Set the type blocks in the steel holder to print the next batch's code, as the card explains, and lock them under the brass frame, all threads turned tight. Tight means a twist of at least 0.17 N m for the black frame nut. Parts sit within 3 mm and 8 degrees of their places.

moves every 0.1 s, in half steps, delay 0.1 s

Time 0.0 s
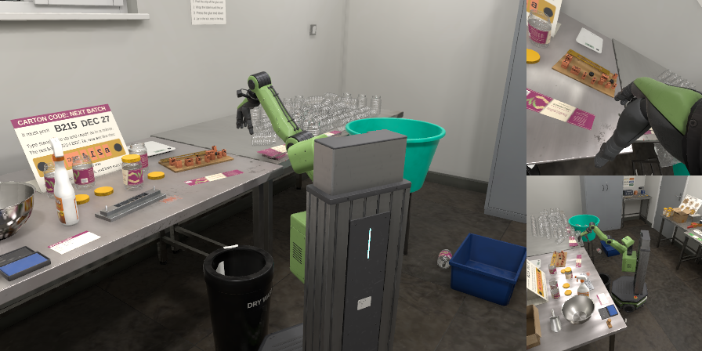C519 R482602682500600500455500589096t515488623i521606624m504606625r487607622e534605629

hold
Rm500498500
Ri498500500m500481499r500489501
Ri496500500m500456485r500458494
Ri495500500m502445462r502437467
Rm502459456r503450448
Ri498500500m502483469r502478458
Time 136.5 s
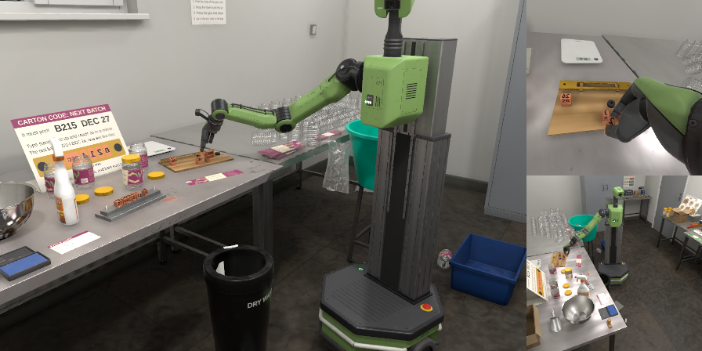C519 R433630709470595490480504598005t515532624i516559626m507545563r489542556e522600712

R469500444501464504500
R469500444501464504500
R466500442501466504500
R466500440501466506500
R468498440503466506500
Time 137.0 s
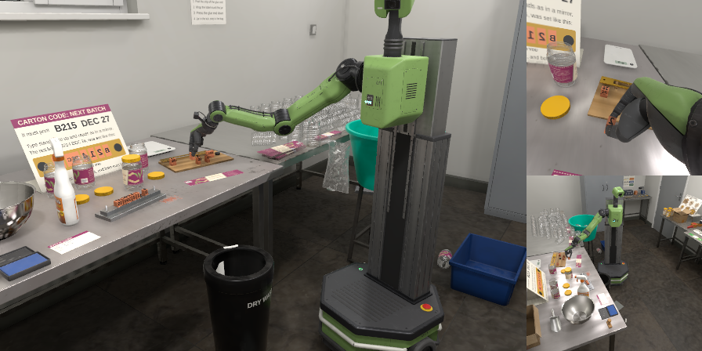C519 R424630693472594480450503586005t515532624i516559626m507545563r489542556e520601705

R471498445503470506500
R474498455503476506500
R481500464501482506500
R487500473501486504500
R490500483500490502500
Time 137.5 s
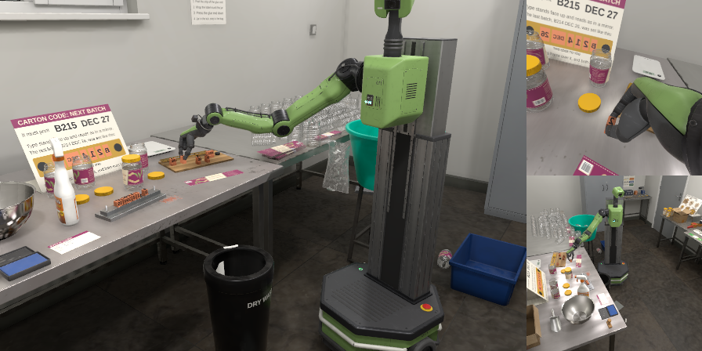C519 R418630681473593475431499572005t515532624i516559626m507545563r489542556e518600698

R495500493500496502500
hold
hold
hold
B503500503
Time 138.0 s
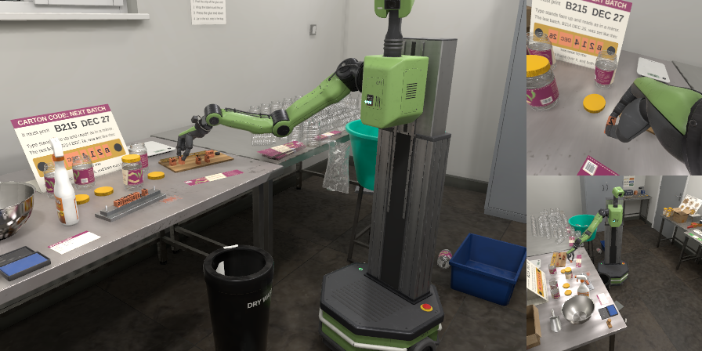C519 R417630679473593475429498570005t515532624i516559626m507545563r489542556e518600696

B514500512
B529501525
R495504493t503514496m500500499r500501500 B543501536
R495506491 B552502543
R499502496 B556502546
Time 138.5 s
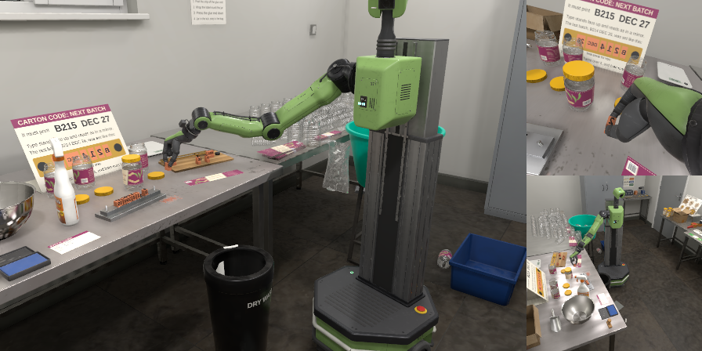C519 R405630654475593472423498564005t515532624i516559626m507545563r489543556e507600683

R502498498 B552502544
B543501536
B530501525
R503496506 B514500512
R503496508
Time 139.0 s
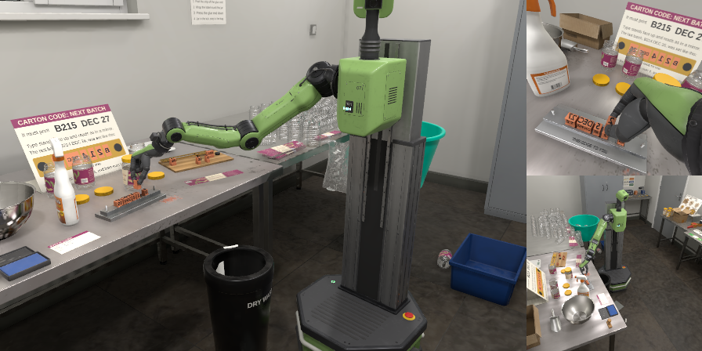C519 R390630609479593470415498553005t516532624i516559626m507545563r489543556e486600650

hold
hold
hold
hold
hold
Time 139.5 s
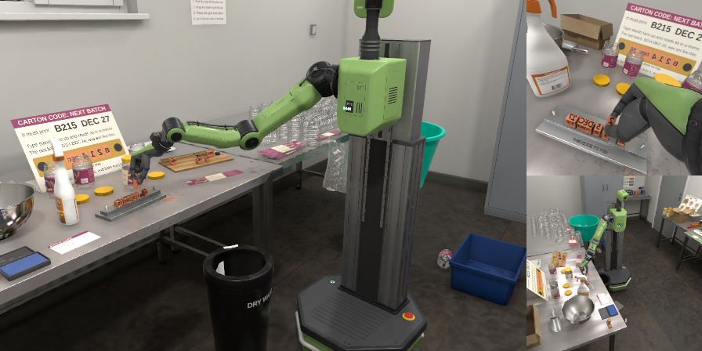C519 R390630610479593470415498553005t516532624i516559626m507545563r489543556e486600649

hold
R505506511502502498500
R509516521503506496500
R507522521
R504522514
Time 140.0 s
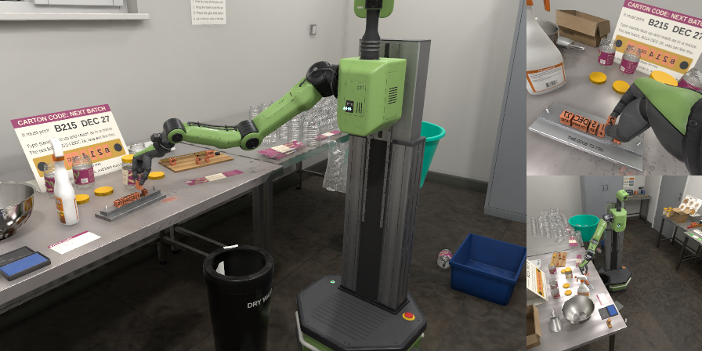C519 R392632613479594471417499555005t516532624i516559626m507545563r489543556e486601650

R503520508
R500516502
R500514500t500514496
R502510500
R502506500
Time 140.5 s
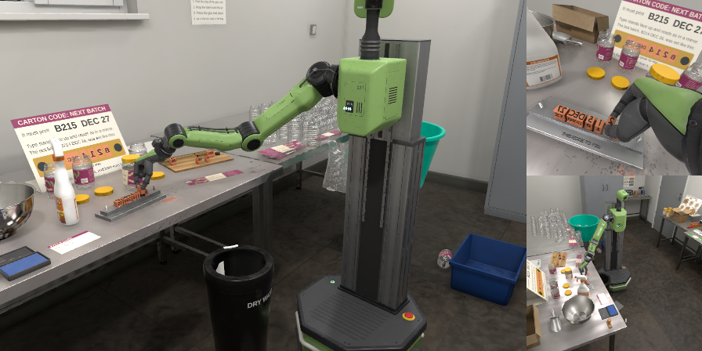C519 R392637615480594471417499555005t516532624i516559626m507545563r489543556e487602651

R500502500
hold
hold
R500504500
R498512498
R498516498500500498500
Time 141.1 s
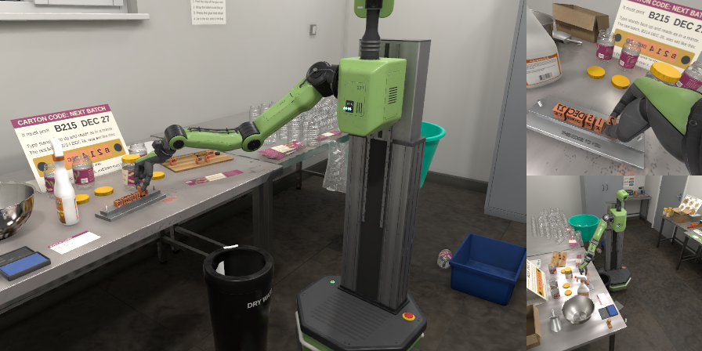C519 R392638615480594471417499555005t515532624i516559626m507545563r489543556e487603651

R500516500
R502514500
R502512500498500502500
R500506500
R500502500500500500500
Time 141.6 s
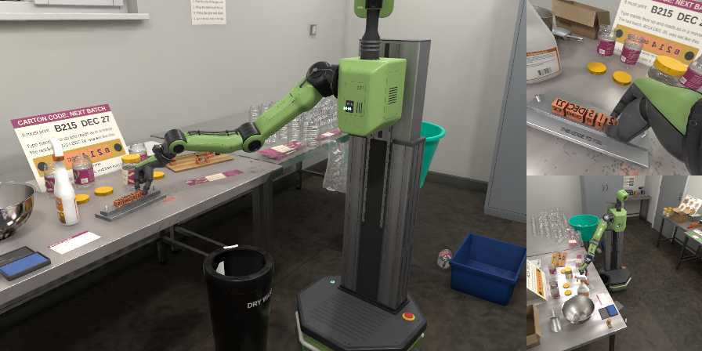C519 R392642615480593470417500555005t515532624i516559626m507545563r489543556e488603651

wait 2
Rt501507498i501493498
Rt500499500i500499500
Rt500498500i500501500
Rt500497500i500503500
Rt500497500i499504500
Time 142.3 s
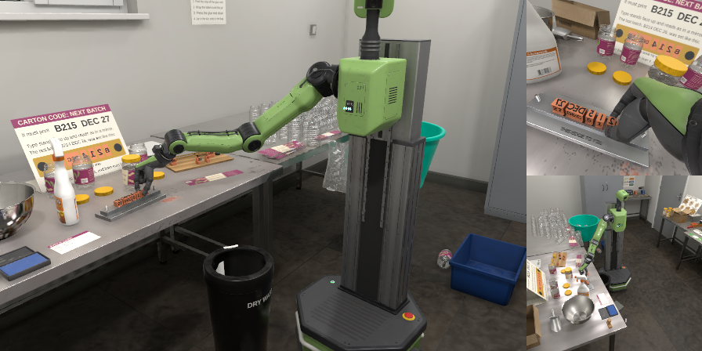C519 R392642615480593470417500555008t515530624i516560626m507545563r489543556e488603651

Rt500497500
Rt500499500i499504500m500500502r500499503
Rm500499507r501498506
Rm500499505r501497507
Rm500497505r500498506
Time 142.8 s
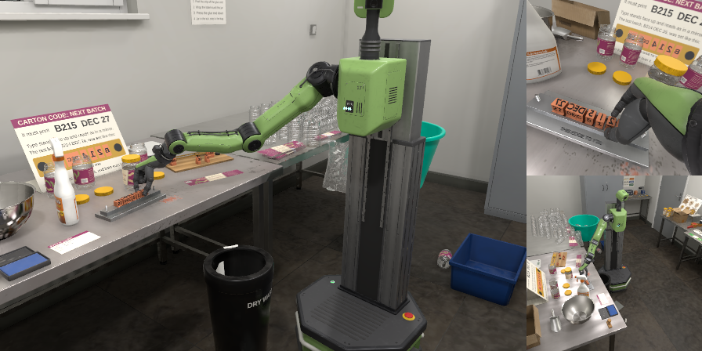C519 R392642615480593471417500555012t515527624i515566626m507544567r490542560e488603651

R500490500m499498504r500499504
R500472500502500500500
R500452500502500502500
R500436500503498506500i500499499m500501502
R502426500503496510500
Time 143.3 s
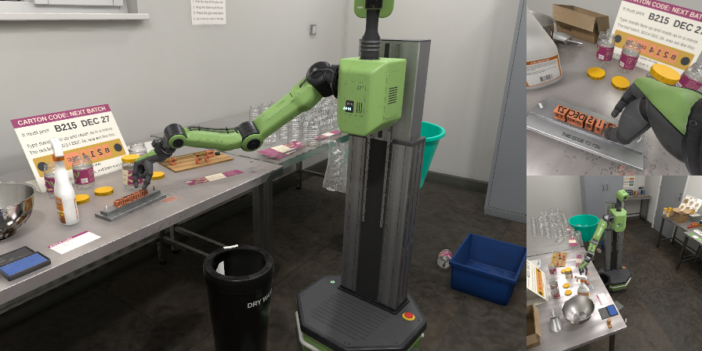C519 R392635615479594472417498555011t515527624i515566626m506542571r490540565e487602651

R504418499502496514500
R504424499500496516500m500501501
R502440500502496514500m500501501
R502456500501496510500m500501501
R502466498501498506500m500501501
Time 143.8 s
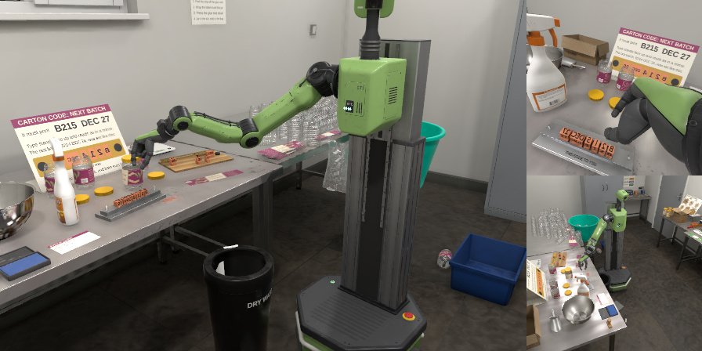C519 R392616615469591472415487552012t515527624i515566625m506543573r490540565e486601656

R500478498501500504500
R500488498
hold
R500500500500500500500
hold
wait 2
